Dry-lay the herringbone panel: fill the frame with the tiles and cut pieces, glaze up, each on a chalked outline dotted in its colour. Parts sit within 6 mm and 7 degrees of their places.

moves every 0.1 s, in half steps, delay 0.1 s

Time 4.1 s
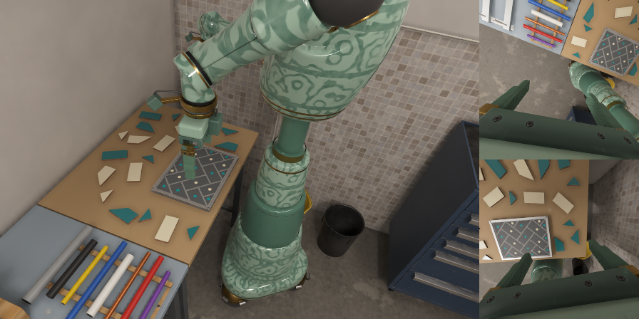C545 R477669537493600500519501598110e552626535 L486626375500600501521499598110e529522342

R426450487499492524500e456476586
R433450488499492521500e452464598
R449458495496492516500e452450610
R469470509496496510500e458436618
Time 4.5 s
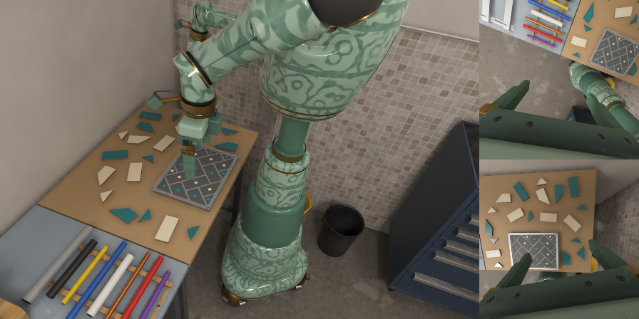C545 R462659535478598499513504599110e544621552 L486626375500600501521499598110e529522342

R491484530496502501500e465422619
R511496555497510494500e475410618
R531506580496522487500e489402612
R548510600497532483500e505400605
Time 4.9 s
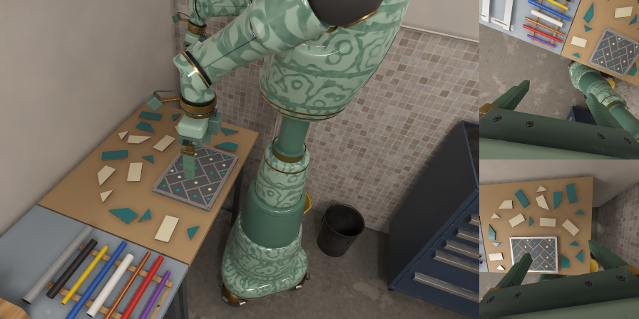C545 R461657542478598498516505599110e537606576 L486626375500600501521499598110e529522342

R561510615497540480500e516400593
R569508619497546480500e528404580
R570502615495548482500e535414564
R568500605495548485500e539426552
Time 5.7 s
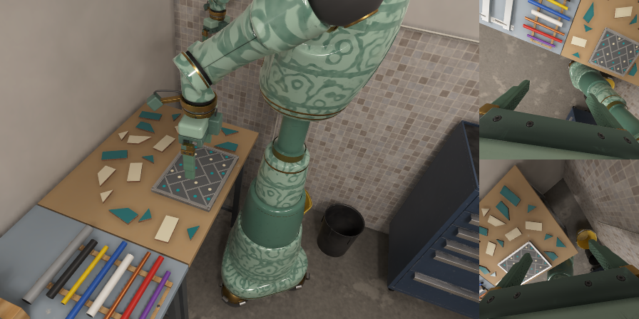C545 R486659581499600499569501573110e547573604 L486626375500600501521499598110e529522342

hold
hold
hold
hold
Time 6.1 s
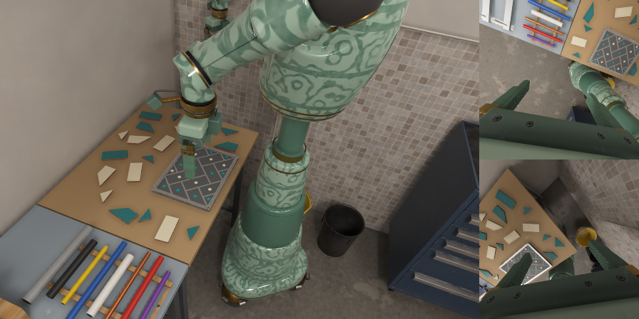C545 R487659583500600499571501570110e549571605 L486626375500600501521499598110e529522342

B500500502
B499501509
B499501521
B498502535
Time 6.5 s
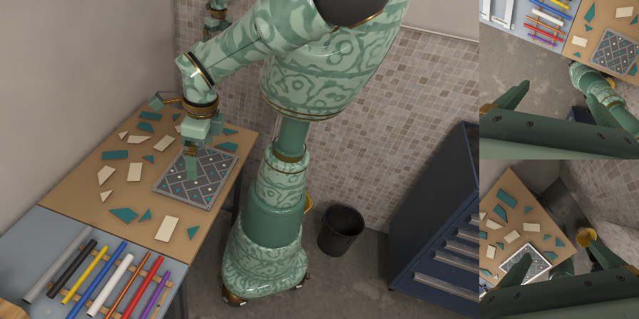C545 R486659582500600499570501571110e548571605 L487625374500600501520499598110e530522341

B497503549
B496504560
B496504568
B496504574
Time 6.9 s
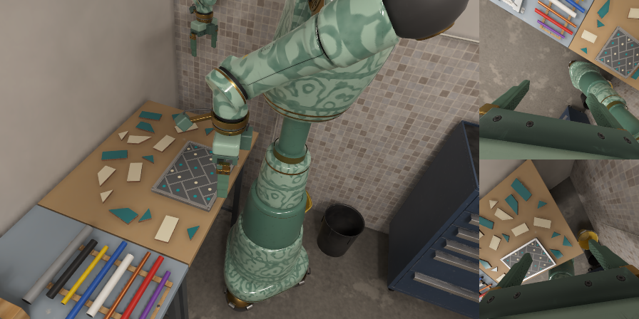C545 R471659568500600499559501581110e532571600 L504626363500600501505499600110e548522337

B495504578
B495504578
B495505577
B496504572
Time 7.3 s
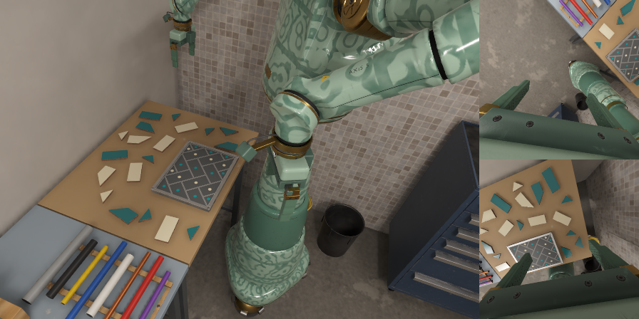C545 R454659543501600499539501592110e506571589 L531626351500600501482499598110e580522336

B496504565
B497503555
L500498503 B497503544
B498502531
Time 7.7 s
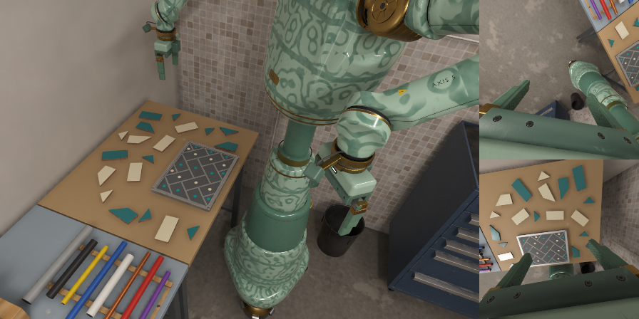C545 R444659521501600499522500598110e486571574 L555626345500600501465499594110e607522340

B499501517
hold
hold
hold
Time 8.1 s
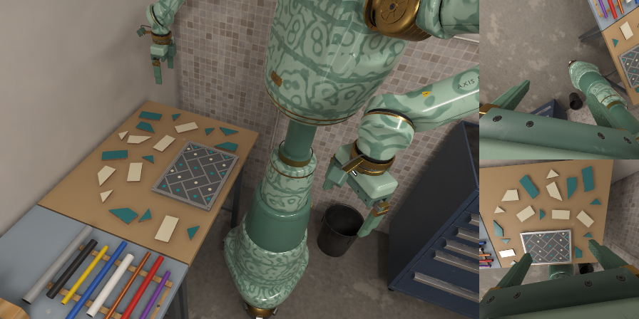C545 R443659515501600499518500598110e480571569 L561625345499600501461499592110e615522342

hold
hold
hold
R500504500 L500504500
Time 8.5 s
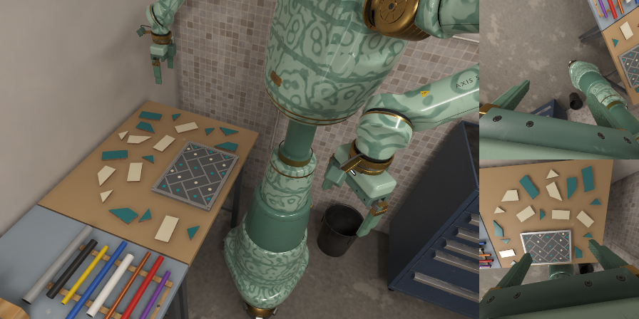C545 R442659516501600499518501598110e480571569 L560625345500600501461499592110e615522342

R500512500e501516501 L500510500e494506500
R500520500e503528503 L500518500e492510500
R500526500e503536503 L501526501e490518502
R500532500e503540503 L500534500e492526500
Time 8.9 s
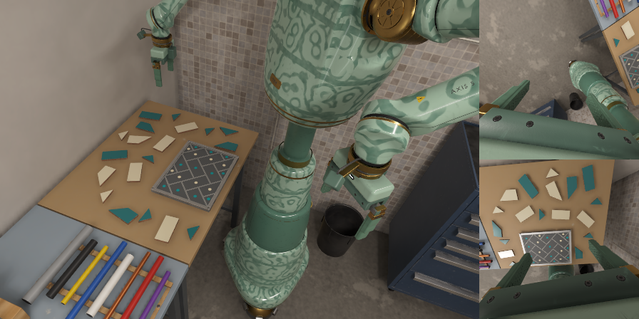C545 R442662516501600499518501598110e481574569 L560628345500600501461499592110e614523342

R501542501e501546501 L500542500e492536500
R500548500e503550500 L500548500e493542499
R500554500e503554497 L500554500e491546494
R500548500e501548499 L500548500e493540496
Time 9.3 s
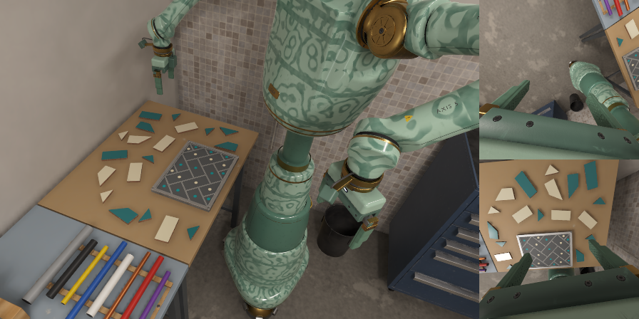C545 R442671516501600499518501598110e481583569 L560638345500600501461499592110e612530342

R500542500e500544500 L500544500e493538499
R500540500e501544501 L501540501e496536501
R501544501e501546501 L501542501e494538500
R501540501e501544501 L500538500e496536501
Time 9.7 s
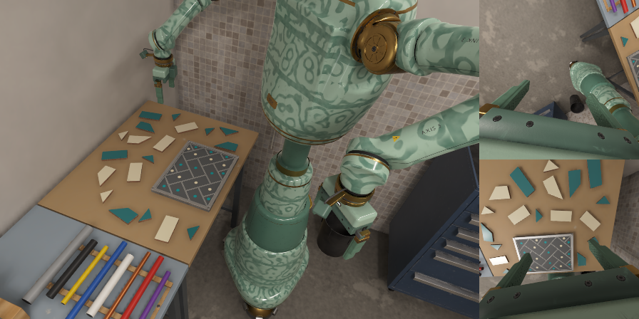C545 R442681516501600499518501598110e481593569 L560648345500600501461499592110e611539342

R501542499e500546500 L500542500e494538500
R501540499e500544500 L500540500e496536501
R500544500e500546500 L501544501e494540500
R500542500e500544500 L500542500e494538500
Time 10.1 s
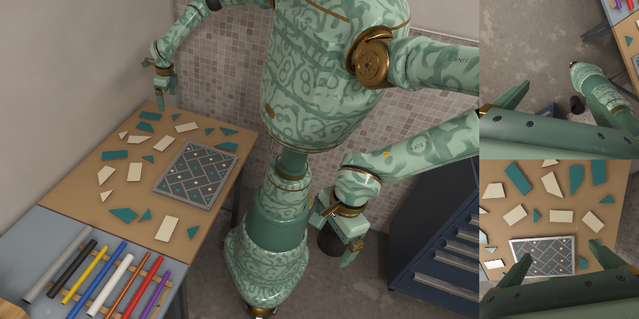C545 R443690516501600499518501598110e481603569 L560656345500600501461499592110e610547342

R500540500e500544500 L500540500e494536500
R500538500e501542501 L500538500e494536500
R501540501e500542500 L501540501e494536500
R501540501e499542501 L501540501e494536500
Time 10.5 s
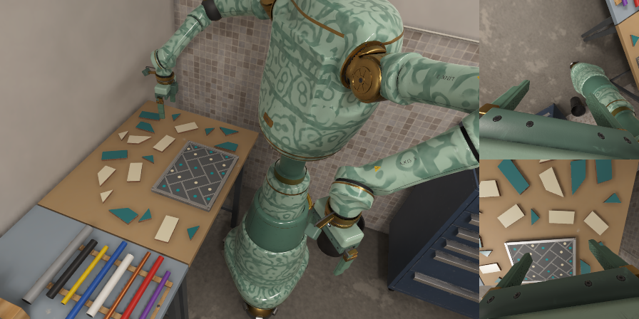C545 R442698516501600499518501598110e482612569 L560665345500600501461499592110e609555342

R501540501e499544501 L500540500e494536500
R500540500e499544501 L500540500e493536502
R500542500e499544501 L500542500e493536502
R500544500e499548501 L500544500e492540500
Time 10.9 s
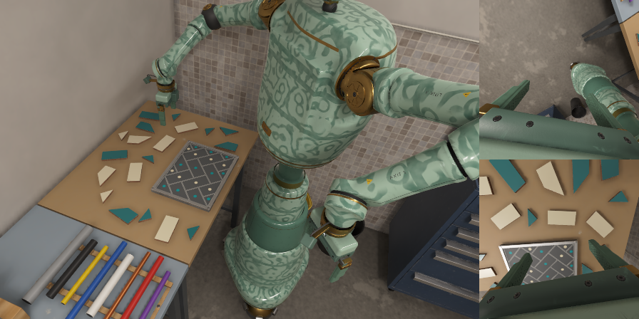C545 R443707516501600499518501598110e482621570 L560674345500600501461499592110e608562342

R500544500e500548500 L500544500e492540500
R500546500e499546499 L501544501e493540499
R501540501e499542501 L501540501e492534500
R501542501e499544501 L500542500e490536499
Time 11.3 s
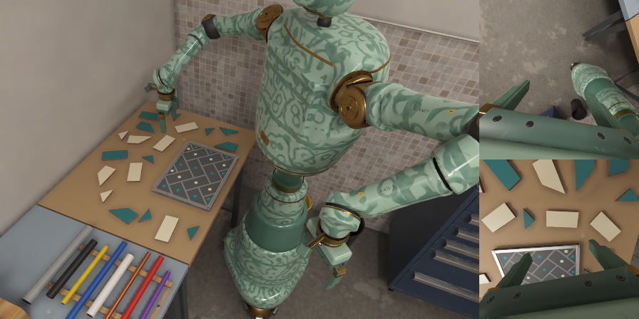C545 R442716516501600499518501598110e481630570 L560683345500600501461499592110e606570342

R500542500e499544501 L500542500e490536499
R499540499e497542500 L500540500e492534500
R500538500e497540500 L500538500e490532502
R501540501e499542501 L501540501e489534500
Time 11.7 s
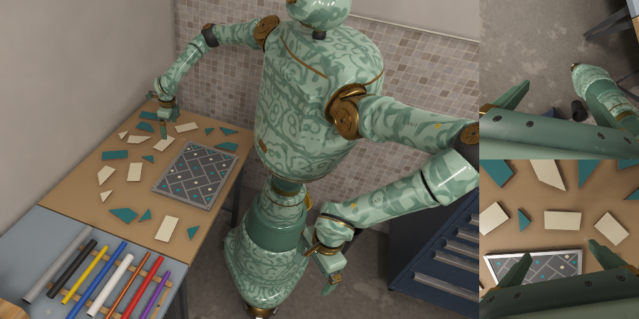C545 R442725516501600499518501598110e481639570 L560692345500600500461499592110e604577342

R500540500e499542501 L501540501e489532500
R500538500e499542501 L500538500e487530502
R500536500e497542503 L500536500e487528504
R501532501e497540506 L501532499e487524507
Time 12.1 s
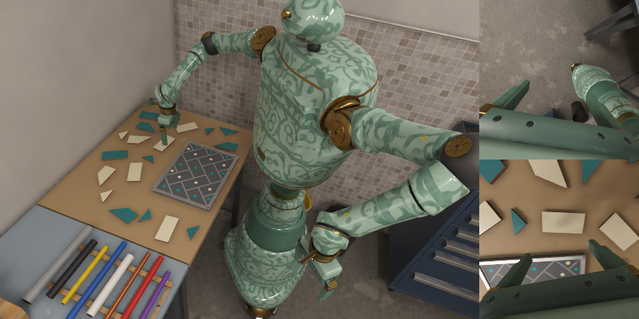C545 R442733516501600499518501598110e481648570 L560700345500600501461499592110e602584342

R501524501e499532504 L500524500e489516506
R500514500e499520501 L500514500e490508504
Re500510500 L501506501e493502502
hold
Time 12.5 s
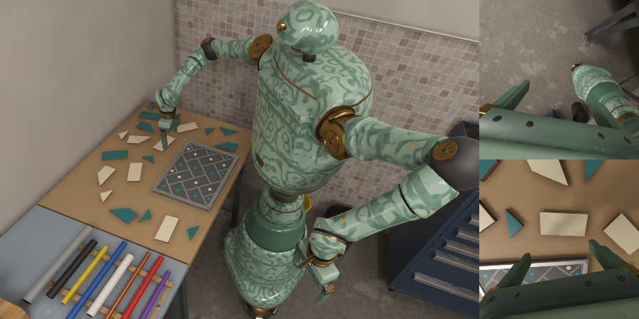C545 R442737516501600499518501598110e481654571 L560704345500600500461499592110e599588343

hold
hold
R492502517500500500460
R482504539500498500460
R470506560500498500460
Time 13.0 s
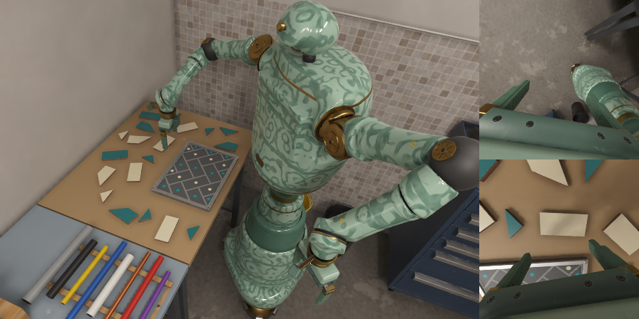C545 R442738517501600499518501598103e481654572 L560704345500600501461499592110e599588343

R462508577500498500487
R456508588500498500500
R454508594
R451506597501498501500
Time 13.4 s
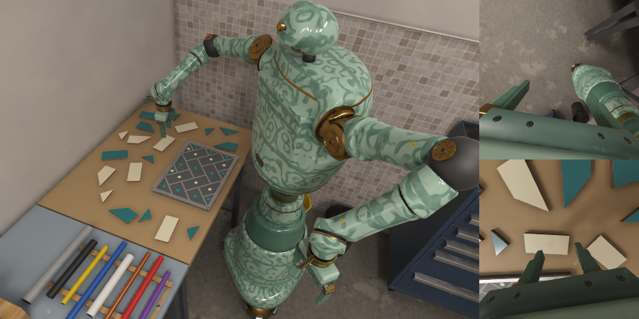C545 R434739532501600499516501599059e483652575 L560704345500600501461499592110e599588343

R452506598501496501500
R452502598
R452500596500498500500
R458498587500498500500
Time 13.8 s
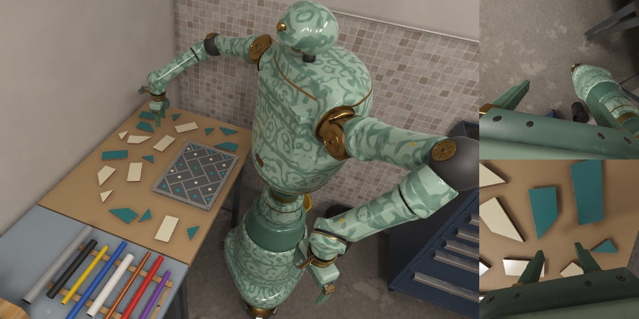C545 R424741552501600499515501599059e484651576 L560704345500600501461499592110e599588343

R462500574
R473508554501498501500
R482516536
R492514517
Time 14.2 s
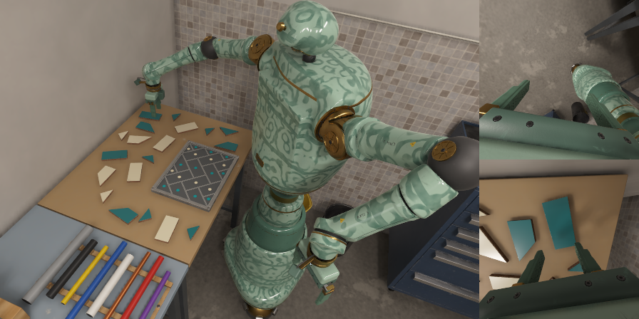C545 R417741568501600499513501599059e481654572 L560704345500600501461499592110e599588343

hold
hold
hold
hold
hold
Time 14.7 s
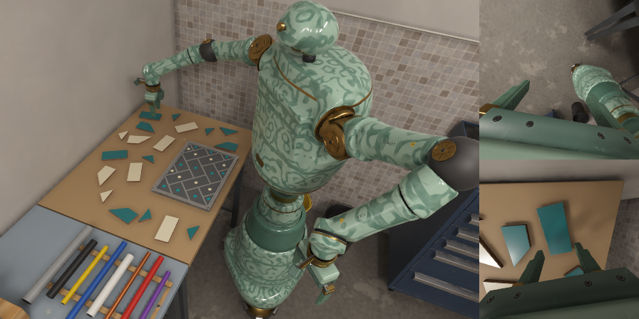C545 R416743570501600499513501599059e480656570 L560704345500600501461499592110e599588343

hold
R499514501
R496528501
R496532501
R497526500
